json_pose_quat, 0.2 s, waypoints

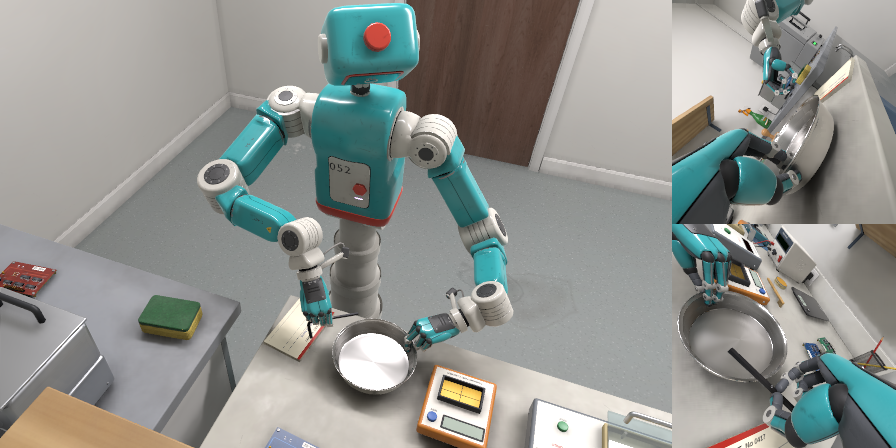R 367 67 72, -9 15 -99, 85 52 0, 0, tips 12 24 72, 13 34 73, 4 29 43, -6 28 39, -14 27 35. L 337 216 34, 31 -39 -87, -53 69 -50, 0, tips 9 -26 82, 15 -34 83, 5 -34 83, -7 -28 37, -15 -27 33. Camera 905 282 814, -70 -26 -66, -36 93 1
{"right": {"position": [0.367, 0.067, 0.072], "rotation": [0.075, -0.486, -0.870, -0.042], "gripper": 0.000, "thumb": [0.012, 0.024, 0.072], "index": [0.013, 0.034, 0.073], "middle": [0.004, 0.029, 0.043], "ring": [-0.006, 0.028, 0.039], "little": [-0.014, 0.027, 0.035]}, "left": {"position": [0.337, 0.216, 0.034], "rotation": [0.085, -0.311, 0.914, -0.245], "gripper": 0.000, "thumb": [0.009, -0.026, 0.082], "index": [0.015, -0.034, 0.083], "middle": [0.005, -0.034, 0.083], "ring": [-0.007, -0.028, 0.037], "little": [-0.015, -0.027, 0.033]}}

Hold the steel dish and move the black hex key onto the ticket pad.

{"right": {"position": [0.361, 0.031, 0.063], "rotation": [0.078, -0.416, -0.905, -0.036], "thumb": [0.012, 0.027, 0.070], "index": [0.013, 0.031, 0.071], "ring": [-0.006, 0.028, 0.038]}, "left": {"gripper": 0.001, "thumb": [0.010, -0.039, 0.076], "index": [0.013, -0.026, 0.080], "middle": [0.004, -0.028, 0.080], "little": [-0.014, -0.027, 0.033]}}
